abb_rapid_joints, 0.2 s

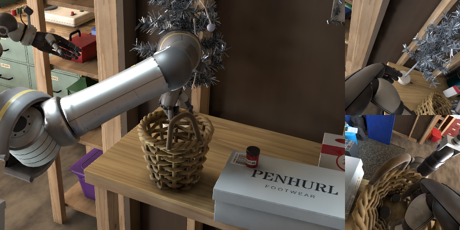R joints -52 135 47 86 119 -92 -127, 532 -333 209, 30 -32 -90, -87 29 -39, 32, tips 13 8 104, 12 70 105, 5 36 62, -8 34 55, -18 33 50. L joints 61 42 -32 121 71 -70 101, 524 48 342, -2 -93 -38, -95 -10 29, 81, tips 13 10 103, 18 -89 104, 3 -89 105, -11 -90 102, -24 -88 86. Torso joints 298. Camera -630 -897 915, 78 40 -47, 46 -89 1
T_ROB_R: MoveAbsJ [-52.2,135.0,46.8,86.3,118.8,-91.8,-127.1], vmax, fine, tool0;
T_ROB_R: g_MoveTo 32.4;
T_ROB_R: Set_thumb [12.6,8.3,104.3];
T_ROB_R: Set_index [12.2,70.1,104.9];
T_ROB_R: Set_middle [5.2,36.4,62.3];
T_ROB_R: Set_ring [-7.9,34.1,55.1];
T_ROB_R: Set_little [-18.1,33.0,49.7];
T_ROB_L: MoveAbsJ [60.9,41.8,-31.9,121.2,71.1,-70.4,101.1], vmax, fine, tool0;
T_ROB_L: g_MoveTo 80.6;
T_ROB_L: Set_thumb [12.6,10.3,103.3];
T_ROB_L: Set_index [17.7,-89.0,104.3];
T_ROB_L: Set_middle [3.3,-89.5,105.3];
T_ROB_L: Set_ring [-10.6,-90.1,102.1];
T_ROB_L: Set_little [-23.6,-87.9,85.7];
Set_torso [298.2];

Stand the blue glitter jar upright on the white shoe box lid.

T_ROB_R: MoveAbsJ [-53.0,136.7,45.9,89.5,112.9,-92.6,-138.1], vmax, fine, tool0;
T_ROB_R: g_MoveTo 32.5;
T_ROB_R: Set_thumb [12.8,8.4,104.3];
T_ROB_R: Set_index [12.3,69.6,104.9];
T_ROB_R: Set_middle [5.2,36.4,62.4];
T_ROB_R: Set_ring [-7.9,34.2,54.7];
T_ROB_R: Set_little [-18.0,33.1,49.5];
